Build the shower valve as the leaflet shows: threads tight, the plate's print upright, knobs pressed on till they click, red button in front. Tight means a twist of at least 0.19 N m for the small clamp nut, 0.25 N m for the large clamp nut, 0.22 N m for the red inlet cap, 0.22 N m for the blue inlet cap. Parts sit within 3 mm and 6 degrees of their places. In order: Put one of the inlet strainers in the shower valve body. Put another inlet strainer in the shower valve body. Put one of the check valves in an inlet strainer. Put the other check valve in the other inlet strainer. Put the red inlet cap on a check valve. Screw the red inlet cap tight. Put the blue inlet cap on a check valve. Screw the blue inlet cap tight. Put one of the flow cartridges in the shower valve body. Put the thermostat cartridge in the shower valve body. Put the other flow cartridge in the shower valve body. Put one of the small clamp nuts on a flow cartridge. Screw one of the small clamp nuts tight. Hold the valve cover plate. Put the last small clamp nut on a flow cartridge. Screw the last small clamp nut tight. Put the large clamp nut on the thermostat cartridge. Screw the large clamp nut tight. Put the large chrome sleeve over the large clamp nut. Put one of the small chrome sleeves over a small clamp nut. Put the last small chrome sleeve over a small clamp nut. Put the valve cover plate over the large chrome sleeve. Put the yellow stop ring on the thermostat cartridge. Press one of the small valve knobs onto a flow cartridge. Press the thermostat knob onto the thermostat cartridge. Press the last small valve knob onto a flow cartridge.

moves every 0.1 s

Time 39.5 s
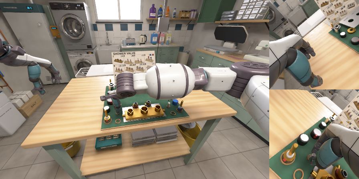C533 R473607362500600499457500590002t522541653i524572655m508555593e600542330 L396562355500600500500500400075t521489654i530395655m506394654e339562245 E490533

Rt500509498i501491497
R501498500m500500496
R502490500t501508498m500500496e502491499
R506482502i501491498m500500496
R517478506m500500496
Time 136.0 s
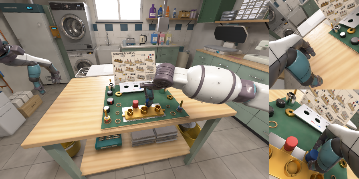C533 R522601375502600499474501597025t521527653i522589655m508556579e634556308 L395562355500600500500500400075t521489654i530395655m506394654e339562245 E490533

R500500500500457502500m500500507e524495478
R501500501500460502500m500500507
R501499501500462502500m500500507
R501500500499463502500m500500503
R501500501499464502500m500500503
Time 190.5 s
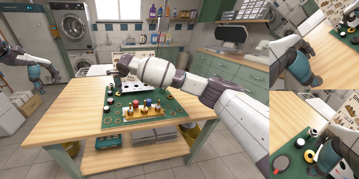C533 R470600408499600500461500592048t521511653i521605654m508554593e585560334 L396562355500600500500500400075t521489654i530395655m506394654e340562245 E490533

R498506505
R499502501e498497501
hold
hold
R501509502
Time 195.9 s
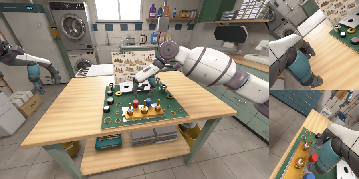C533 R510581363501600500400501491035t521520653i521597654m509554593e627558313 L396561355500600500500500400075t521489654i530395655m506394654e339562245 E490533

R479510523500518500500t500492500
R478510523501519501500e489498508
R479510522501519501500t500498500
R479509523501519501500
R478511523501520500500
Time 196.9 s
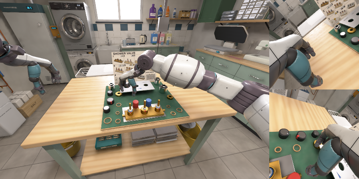C533 R487593388500600498419501558047t521511653i522604654m509554593e609559325 L396562355500600500500500400075t521489654i530395655m506394654e339562245 E490533

R478510524502520500500
R479510523501520500500
R479510523501519500500
R479511523501519500500
R479511522501519500500
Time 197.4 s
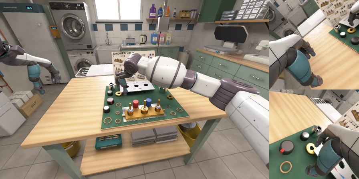C533 R476598401500600498445502584047t521511653i522604654m509554593e594560331 L396561355500600500500500400075t521489654i530395655m506394654e339562245 E490533

R480510520501518500500e470500509
R484508516502514500500
R490505511502509500500
R496503505501505499500
hold
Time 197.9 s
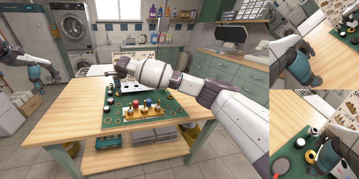C533 R469602408500600499465501594047t521511653i522604654m509554593e582561335 L396562355500600500500500400075t521489654i530395655m506394654e340562245 E490533

hold
hold
R500508504
R501515507
R501516506
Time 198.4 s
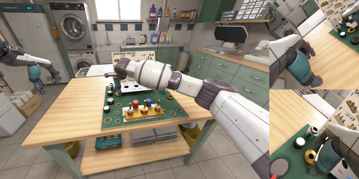C533 R469605410500600499465501594047t521511653i522604654m509554593e582562335 L396562355500600500500500400075t521489654i530395655m506394654e339562245 E490533

R500512504501499501500
R500510502
R501509501
R500509500
R500508500
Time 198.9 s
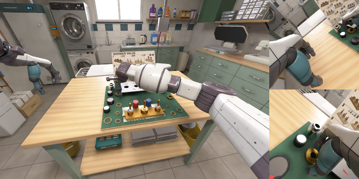C533 R469611411500600500464500593047t521511653i522604654m509554593e582566334 L396562355500600500500500400075t521489654i530395655m506394654e339562245 E490533

R500505500
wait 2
R500501500
R500500500t500502500i500498500
Rt500506500i500494500
R500498500t500509500i500491500
R500491500500499500500t500512500i500489500e502492501
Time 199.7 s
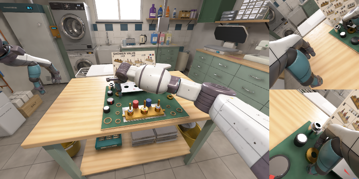C533 R469611411500600500464500593038t522517653i522597654m509554593e582566334 L396562355500600500500500400075t521489654i530395655m506394654e339562245 E490533

R501482500500496500500t500511500i501490500
R502473498500491500500t500508500i500496500
R505470495500486500500t500502500i500496500
R509468491500484500500t500502500
R512470487500483500500t501506499i501492499m500500499
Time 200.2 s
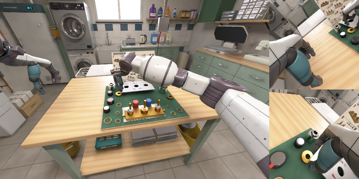C533 R472596408500600500445500583025t521526653i522589655m509554593e587560334 L396562355500600500500500400075t521489654i530395655m506394654e339562245 E490533

R516473483500482500500t500501500i500499500m499500500e525487494
R518476480499482500500t500503500i500498500m499500500
R521480478499482500500t499498501i499503501m500500501
R522483476499482500500t500499500
R523486475499482500500
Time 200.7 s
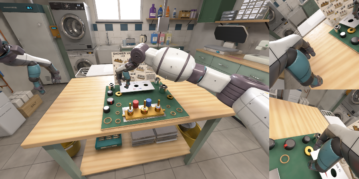C533 R482584396500600501420499560023t521528653i522589655m508554593e601555329 L396562355500600500500500400075t521489654i530395655m506394654e339562245 E490533

R523489474499482500500
R523491474499482500500
R524493473498481500500
R524494473498481500500e522500488
R524496473498482500500
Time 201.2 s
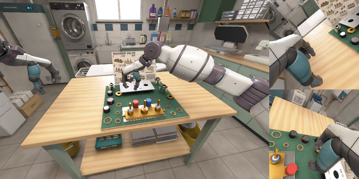C533 R495580381500600501404499529023t522528653i522589655m508554593e614556323 L396562355500600500500500400075t521489654i530395655m506394654e339562245 E490533

R524496473499482499500
R525498473499482499500
R525499473498482500500
R524499473498482500500
R523501474499483499500e515500489
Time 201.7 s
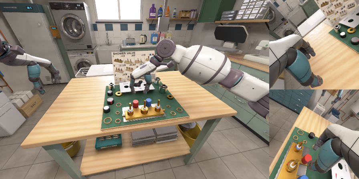C533 R508579367499600501400499495023t522528653i522589655m508554593e624558315 L396561355500600500500500400075t521489654i530395655m506394654e339562245 E490533

R521502476499484499500
R517501481498487499500
R512502487498492499500
R505501494499496499500
R501501498
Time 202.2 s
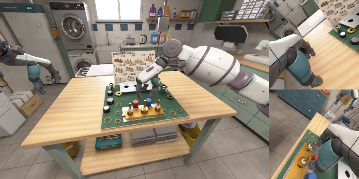C533 R514579359500600501402500479023t522528653i522589655m508554593e629558312 L396561355500600500500500400075t521489654i530395655m506394654e339562245 E490533

hold
hold
R495502505500504500500t500499500i500501500
R490505511500509500500t500495500i500504499
R485508517500513500500t500492500i499507499
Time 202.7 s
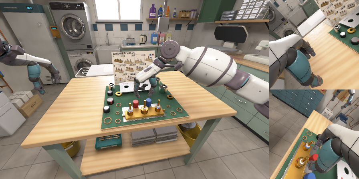C533 R511581362500600500401500488027t521525653i522591655m508554593e628558313 L396561355500600500500500400075t521489654i530395655m506394654e339562245 E490533

R481510520500517500500t500489500i499510500
R479511522500519500500t500489500i499511500e491499507
R478511523501519501500t500491500i500509500e489499508
R478510523501519501500e489500508
R479510522501519501500
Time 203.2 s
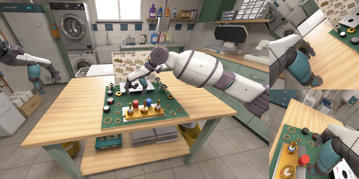C533 R500586374500600499403501522046t521512653i521604654m508554593e622558317 L396562355500600500500500400075t521489654i530395655m506394654e339562245 E490533

R479510522501519500500
R479510523501519500500
R478511523501519500500
R478511523501520501500
R478510523502520501500
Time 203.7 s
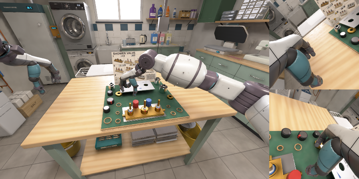C533 R488592387500600498417501556047t521512653i521604654m508554593e612560323 L396561355500600500500500400075t521489654i530395655m506394654e340562245 E490533

R478511522502519500500e479498511
R478511522501519500500
R479510523501519500500
R479511523501519500500
R478511523501519500500
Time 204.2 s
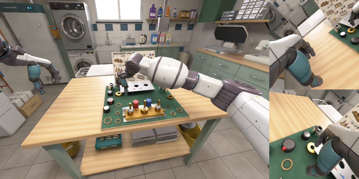C533 R477598399500600498442501581047t521512653i521604654m508554593e597560330 L396562355500600500500500400075t521489654i530395655m506394654e339562245 E490533

R479511522501519499500
R480509520501517499500
R484507516502513500500
R490505511502510500500e483498505
R496502505
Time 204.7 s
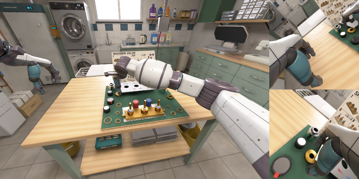C533 R468602408500600499464501593047t521512653i521604654m508554593e583562334 L396562355500600500500500400075t521489654i530395655m506394654e340562245 E490533

hold
hold
hold
R500508504
R501514508
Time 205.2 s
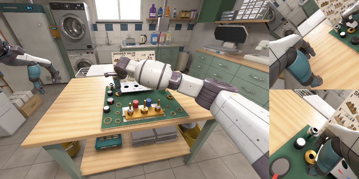C533 R469604409500600500464500593047t521512653i521604654m508554593e582562335 L396562355500600500500500400075t521489654i530395655m506394654e339562245 E490533

R502515507
R501512505
R500510502
R500509500
R500508500
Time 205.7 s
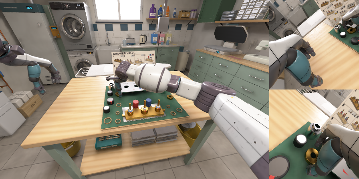C533 R469610411500600500464500593047t521512653i521604654m508554593e582565334 L396562355500600500500500400075t521489654i530395655m506394654e340562245 E490533

R500508500
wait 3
Rt500503500i500498500
R500500500t500507500i500494500
R500499500t500510500i500491500
R500491500500499500500t500512500i500489500
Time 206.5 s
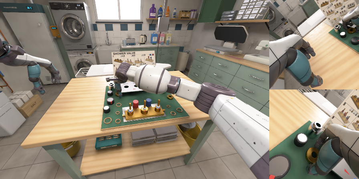C533 R469611411500600500464500593039t521517653i521599654m508554593e582566334 L396562355500600500500500400075t521489654i530395655m506394654e339562245 E490533

R501482500500497500500t500505500
R503473498500491500500t500507499i501492499m500500498e507485501
R505470495500486500500t500498500i500499500m500500499e512483500
R509468491500483500500t500501500i500498500m500500501e517485498
R512470487500482500500t500502501i500498501m500500501e520488496
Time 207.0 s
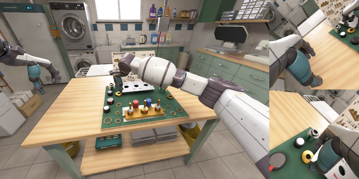C533 R471598409500600500447500585029t521524653i522591654m509554592e587559334 L396562355500600500500500400075t521489654i530395655m506394654e340562245 E490533

R516473483500482500500t501507499i501493499m500500499
R518476480500482500500t500501500i500500501m500501500
R521480477499482500500t500501500i500500501m500500501
R522483476499482500500t500506499i501494499m500500499
R522486475499482500500t499500500i500499499m500500501
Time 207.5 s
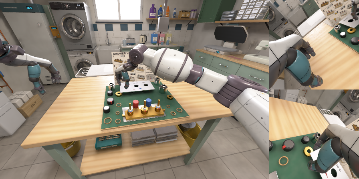C533 R481586397501600501422500563022t522528653i522588655m509554593e600556329 L396562355500600500500500400075t521489654i530395655m506394654e339562245 E490533

R523488474499482500500t500499500
R524491474498482500500i499504501m500500501e525498488
R524493474498482500500
R524494473499481500500
R525496472499481500500
